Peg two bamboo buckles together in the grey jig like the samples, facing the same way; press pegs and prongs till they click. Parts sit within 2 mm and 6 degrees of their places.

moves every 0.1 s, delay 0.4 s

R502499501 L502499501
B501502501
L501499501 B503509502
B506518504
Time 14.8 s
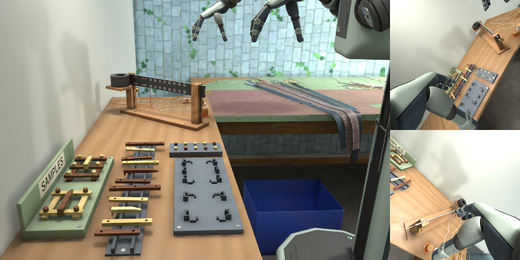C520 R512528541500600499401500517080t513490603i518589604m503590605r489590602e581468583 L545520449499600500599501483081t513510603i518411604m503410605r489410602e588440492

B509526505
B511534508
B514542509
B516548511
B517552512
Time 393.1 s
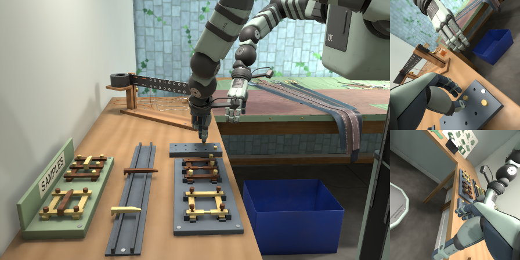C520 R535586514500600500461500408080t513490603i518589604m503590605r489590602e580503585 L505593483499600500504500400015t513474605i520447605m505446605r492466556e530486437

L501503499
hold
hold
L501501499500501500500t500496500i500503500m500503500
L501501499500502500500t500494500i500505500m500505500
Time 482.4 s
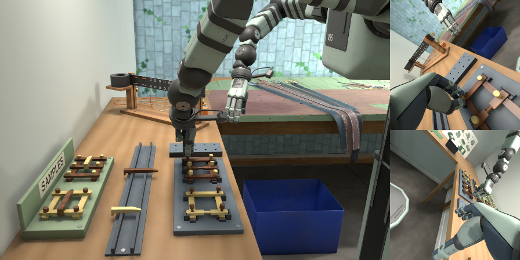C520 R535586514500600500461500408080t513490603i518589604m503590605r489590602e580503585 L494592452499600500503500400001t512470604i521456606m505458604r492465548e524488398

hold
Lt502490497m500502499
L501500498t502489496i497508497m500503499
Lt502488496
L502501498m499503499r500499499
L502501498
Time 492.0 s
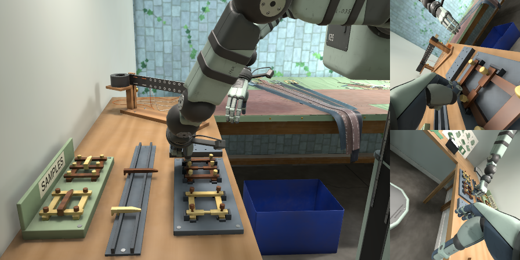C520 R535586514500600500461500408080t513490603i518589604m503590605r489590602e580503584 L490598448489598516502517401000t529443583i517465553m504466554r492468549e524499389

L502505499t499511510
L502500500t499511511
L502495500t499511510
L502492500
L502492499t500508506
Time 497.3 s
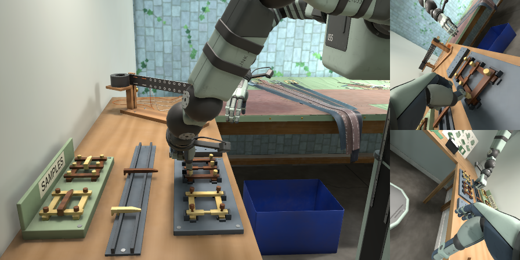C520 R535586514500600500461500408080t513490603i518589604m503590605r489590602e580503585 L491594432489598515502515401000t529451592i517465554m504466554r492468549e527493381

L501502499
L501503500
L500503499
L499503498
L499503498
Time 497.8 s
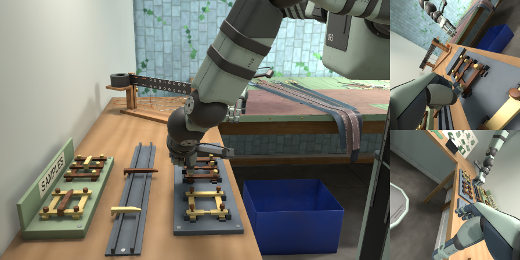C520 R535586514500600500461500408080t513490603i518589604m503590605r489590602e580503585 L492594426489598515502515401000t529446586i517465554m504466554r492468549e528493377

L500503498
L501504498
L501505498t500501501
L501507499
L501508499
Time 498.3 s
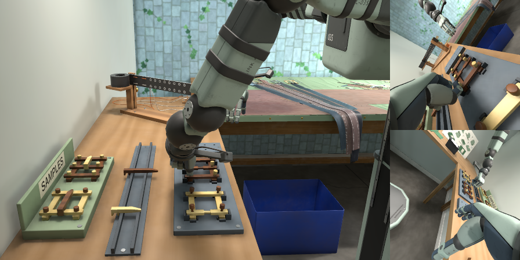C520 R535586514500600500461500408080t513490603i518589604m503590605r489590602e580503585 L492596425489598515502515401000t529445585i517465553m504466554r492468549e528495377

L502508499t500503504
L502509499t500503504
L502510499
L502508499t500504505
L502507499t499504506
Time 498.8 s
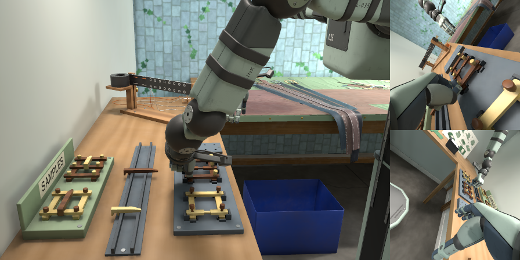C520 R535586514500600500461500408080t513490603i518589604m503590605r489590602e580503584 L491597425489598516502516401000t529443582i517464553m504466554r492468549e528497377

Lt499506508
Lt499506509
Lt500507510
Lt500507509
Lt499508510
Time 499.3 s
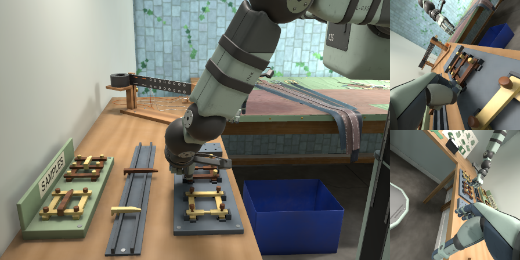C520 R535586514500600500461500408080t513490603i518589604m503590605r489590602e580503584 L491599425489598516502516401000t529442581i517464553m504466554r492468549e528498377

L502504500t499508510
L502497501t499509511
L502492502t499509510
L501490502t500508508
L502491499t500507506
L502493496t501498498
L502497489t501495495
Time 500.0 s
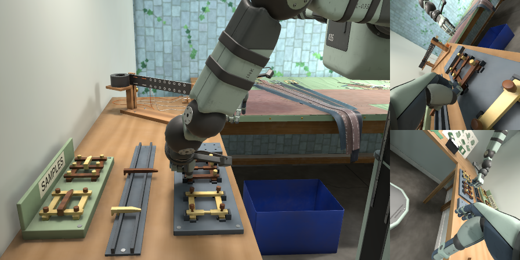C520 R535586514500600500461500408080t513490603i518589604m503590605r489590602e580503584 L491597425489598516502516401000t529446587i517465554m504466554r492468549e528497377

L502499479t500494494
L503499470t500496495
L503500466
L504500468
L503500474t500499499
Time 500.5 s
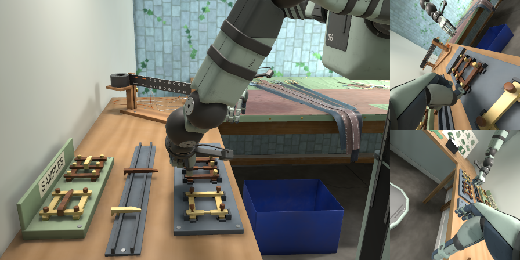C520 R535586514500600500461500408080t513490603i518589604m503590605r489590602e580503585 L492594423489598515502515401000t529448589i517465554m504466554r492468549e529493376

L502500482
L502500491
L501501496
L501502499
L501503500
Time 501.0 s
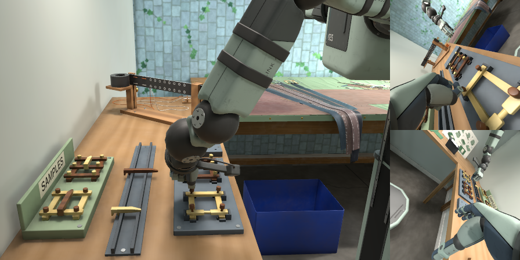C520 R535586514500600500461500408080t513490603i518589604m503590605r489590602e580503585 L493594407489598515502515401000t529446586i517465554m504466554r492468549e533494369

L501503500
L500503499
L500502499
L500503499
L501504499
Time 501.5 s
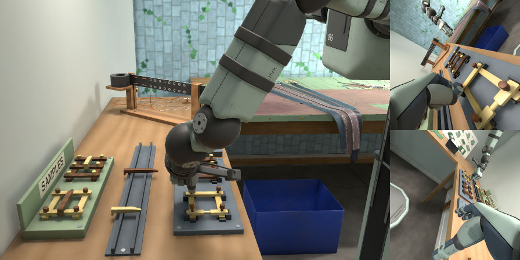C520 R535586514500600500461500408080t513490603i518589604m503590605r489590602e580503585 L493595406489598515502515401000t529446586i517465554m504466554r492468549e533495368

L501505499
L501506499t500501502
L502507500500499500500t500502503
L502508500
L502509500
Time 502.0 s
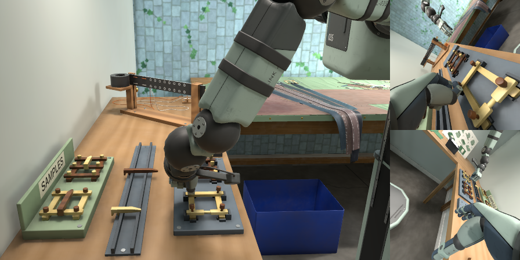C520 R535586514500600500461500408080t513490603i518589604m503590605r489590602e580503585 L493596405489598515502515401000t529444583i517465553m504466554r492468549e533496368

L502509500
L502508500t500503505
hold
L502507499t500504507
Lt500505507
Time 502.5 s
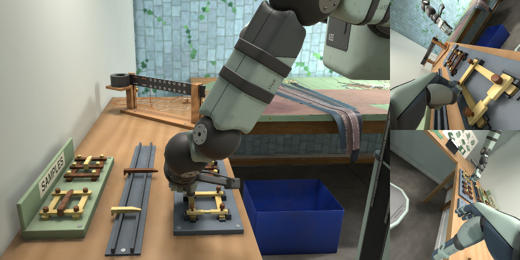C520 R535586514500600500461500408080t513490603i518589604m503590605r489590602e580503584 L492598405489598516503516401000t529443582i517464553m504466554r492468549e533499367

Lt500506508
L502507500t500506509
Lt499507509
L502504500t499508510
L502497501t499508511
L502492502t499509511e502490498
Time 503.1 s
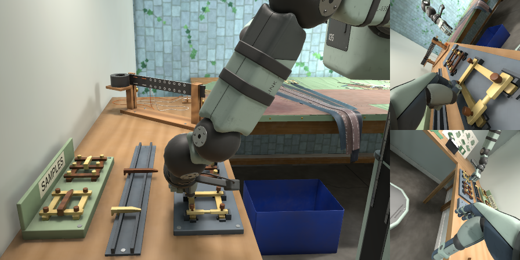C520 R535586514500600500461500408080t513490603i518589604m503590605r489590602e580503584 L492599405489598516503517401000t529442581i517464553m504466554r492468549e533500367

L502489502t500509509
L502490500t500507507
L501493498t500500499
L501497492t501495495
L501498482
L502499475t500495495
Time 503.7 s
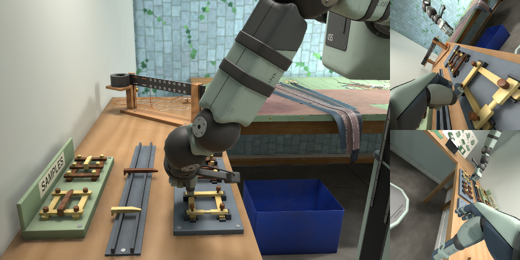C520 R535586514500600500461500408080t513490603i518589604m503590605r489590602e580503585 L493596406489598515503516401000t528449591i517465554m504466554r492468549e534496367

L502500472
L502500473
L502501478
L502501486t500499499
L502501493
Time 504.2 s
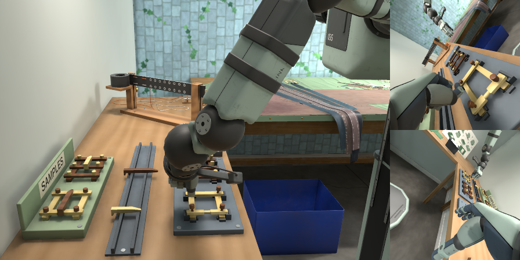C520 R535586514500600500461500408080t513490603i518589604m503590605r489590602e580503585 L493594399489598515503515401000t529447588i517465554m504466554r492468549e536495364

L501500497
L501501499
L501503499
L502503498
L502503498
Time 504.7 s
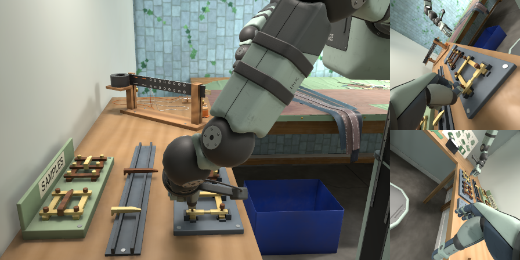C520 R535586514500600500461500408080t513490603i518589604m503590605r489590602e580503585 L493594389489598515503516401000t529446586i517465554m504466554r492468549e538497360

L502503497
L502503498
L502504498
L502505499
L501506499t500502503
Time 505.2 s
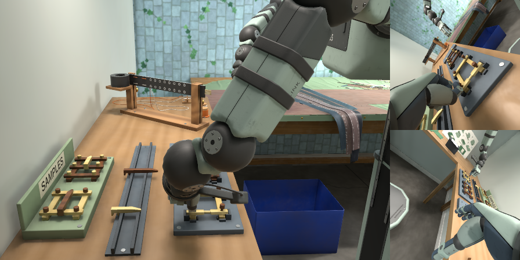C520 R535586514500600500461500408080t513490603i518589604m503590605r489590602e580503584 L493596389489598515503516401000t529445585i517465553m504466554r492468549e538499360

L501507499t500503504
L502508498t500504504
L502509498
L501508499t500504505
L500503500t500502503
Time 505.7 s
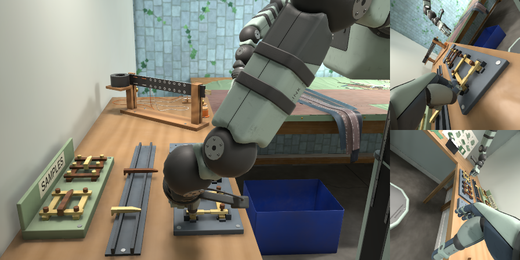C520 R535586514500600500461500408080t513490603i518589604m503590605r489590602e580503584 L493597388489598516503516401000t529443582i517464553m504466554r492468549e538500360

L501503501
hold
Lt500503505
hold
Lt500504505
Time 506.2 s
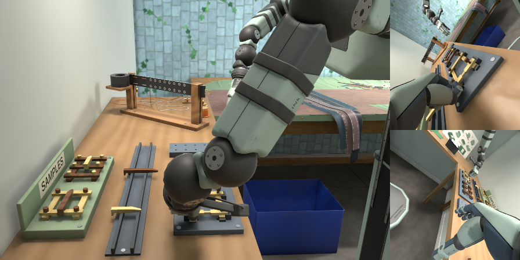C520 R535586514500600500461500408080t513490603i518589604m503590605r489590602e580503584 L494600387489598516503516401000t529445584i517465553m504466554r492468549e538503360

hold
L500499502t500504506
L500493503t500504506
L500488503t500504505
L501486503
L501486504t500499499
L501488504t500497496
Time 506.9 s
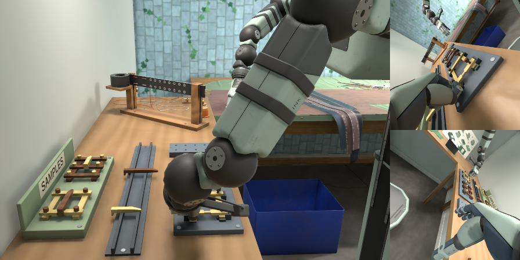C520 R535586514500600500461500408080t513490603i518589604m503590605r489590602e580503584 L494599387489598516503516401000t529445585i517465553m504466554r492468549e538503360

L500491503
L500494501
L500496500
hold
hold
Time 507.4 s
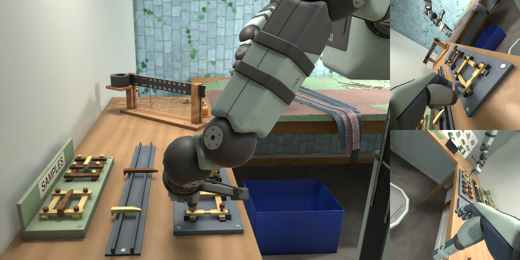C520 R535586514500600500461500408080t513490603i518589604m503590605r489590602e580503585 L493593389489598515503516401000t529447589i517465554m504466554r492468549e538496360

hold
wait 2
L501501500
L501502500
L501504500
L501504500500500501500
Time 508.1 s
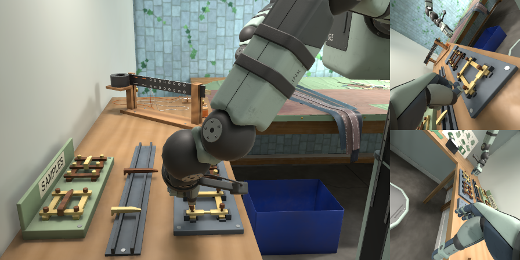C520 R535586514500600500461500408080t513490603i518589604m503590605r489590602e580503585 L493592389489598515503516401000t529446586i517465554m504466554r492468549e539495360

L501504500
L501503500
L501502500
L501502500
L502503500
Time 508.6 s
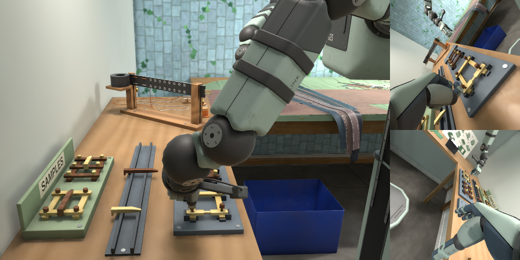C520 R535586514500600500461500408080t513490603i518589604m503590605r489590602e580503584 L493594389489598515503516401000t529446586i517465554m504466554r492468549e538497360

L502503499
L502502498
L502503497
L502504497
L502505498
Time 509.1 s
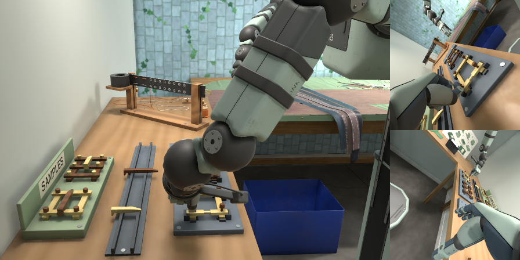C520 R535586514500600500461500408080t513490603i518589604m503590605r489590602e580503584 L493596389488598515503516401000t529446586i517465554m504466554r492468549e538498360

L502506499t500501502
L502507499
L502507498t500503504
L501507498
L502508498
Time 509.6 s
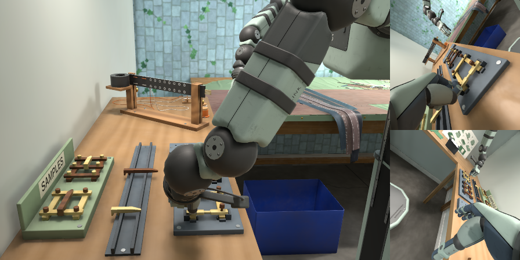C520 R535586514500600500461500408080t513490603i518589604m503590605r489590602e580503584 L493597388488598516503516401000t529443583i517465553m504466554r492468549e538500360

L501505500t499503504
L501503501
L501503501
Lt500503505
hold
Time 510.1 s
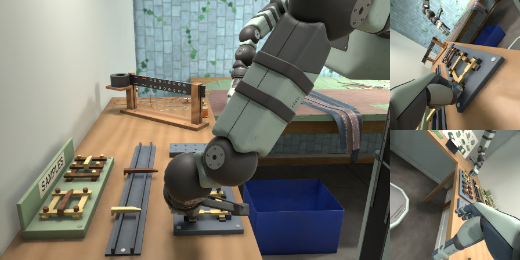C520 R535586514500600500461500408080t513490603i518589604m503590605r489590602e580503584 L493600387489598516503516401000t529445584i517465553m504466554r492468549e538503360

hold
L501499502t500504506
L501492503
L501488504
L501486504t499502503
L501487503t499500500
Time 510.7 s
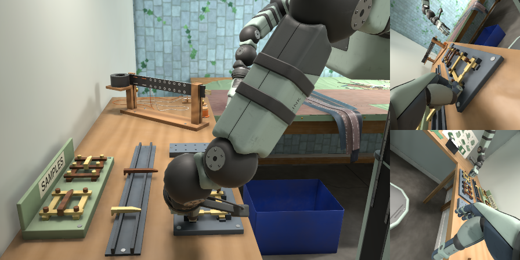C520 R535586514500600500461500408080t513490603i518589604m503590605r489590602e580503584 L493600387488598516502516401000t529444584i517465553m504466554r492468549e538503360

L500489503t500498498
L500491502
L500494501t501498497
L501496500
L501498500t500499498
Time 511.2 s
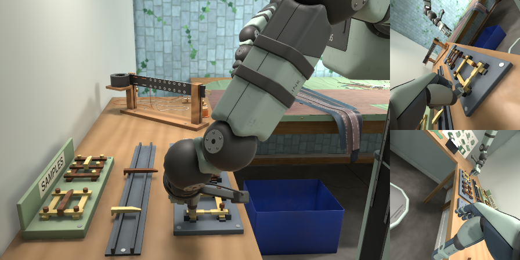C520 R535586514500600500461500408080t513490603i518589604m503590605r489590602e580503585 L493595389488598515503516401000t529449591i517465554m504466554r492468549e538497360

Lt500499498
hold
Lt500499499
hold
hold
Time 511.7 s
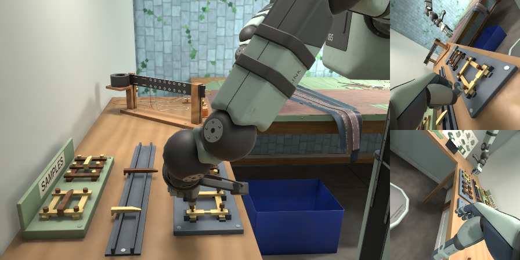C520 R535586514500600500461500408080t513490603i518589604m503590605r489590602e580503585 L493592389488598515503516401000t529446587i517465554m504466554r492468549e538495360

L501500500
L501502500
L501504500
L501504500
L501503500
L502503500
L502503501
L501503500
L501503499
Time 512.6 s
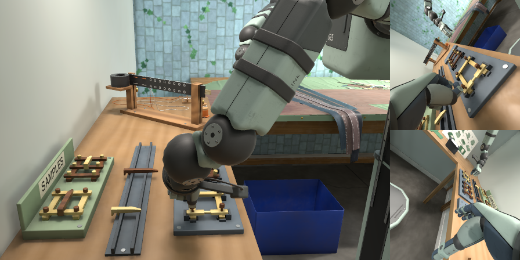C520 R535586514500600500461500408080t513490603i518589604m503590605r489590602e580503584 L493593389488598515503516401000t529446586i517465554m504466554r492468549e538496360

L502503498
L502502498
L502503497
L502504498
L502505498
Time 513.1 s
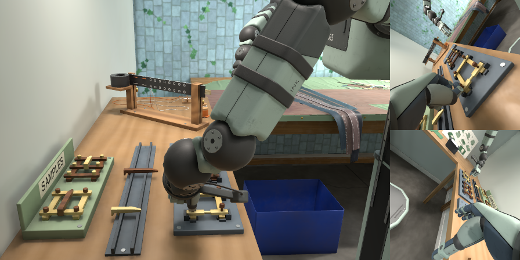C520 R535586514500600500461500408080t513490603i518589604m503590605r489590602e580503584 L493595389488598515503516401000t529446586i517465554m504466554r492468549e538498360

L501506498t500502503
L501507498
L502508498
L502509499t499504505
L502509499t499505506
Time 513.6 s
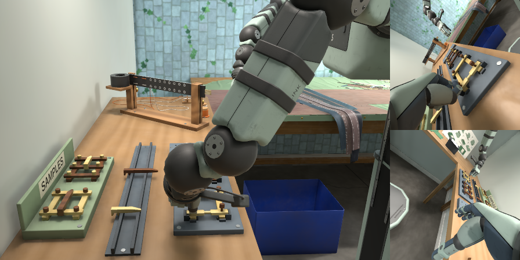C520 R535586514500600500461500408080t513490603i518589604m503590605r489590602e580503584 L493597388488598515503516401000t529443583i517465553m504466554r492468549e538500360

L502510499t499507508
L502510499t499507509
L502510499498500500500
Lt499507510
Lt499507510
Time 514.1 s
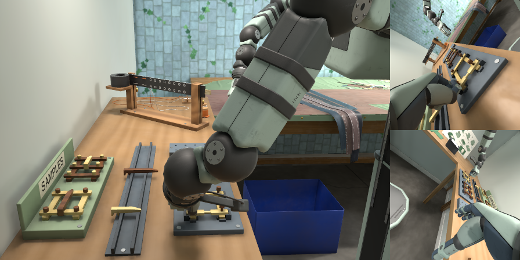C520 R535586514500600500461500408080t513490603i518589604m503590605r489590602e580503584 L493598388488598516502517401000t529442580i517464553m504466554r492468549e538502360

Lt499508511
hold
L501506502t499508511
L501500503t499509511
L501493504t499509512
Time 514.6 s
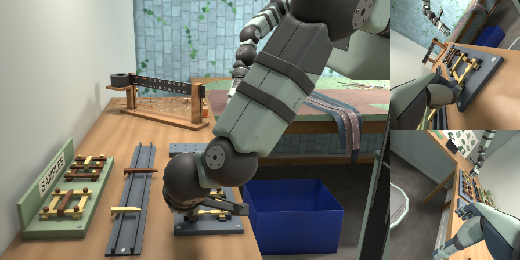C520 R535586514500600500461500408080t513490603i518589604m503590605r489590602e580503584 L493599387489598516502517401000t529443581i517465553m504466554r492468549e538503360

L501490504t499510511
L502490504t499508508
L505492502t500506506
L510495501t501499499
L519497501t501494494
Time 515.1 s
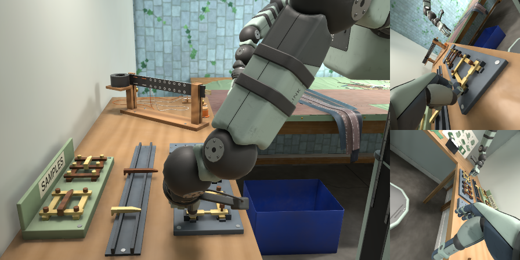C520 R535586514500600500461500408080t513490603i518589604m503590605r489590602e580503584 L493596388489598516502516401000t529448589i517465553m504466554r492468549e538501360

L527498502t501493493
L527499502t500495494
L524500502t500496496
L516501501
L508501500500501500500
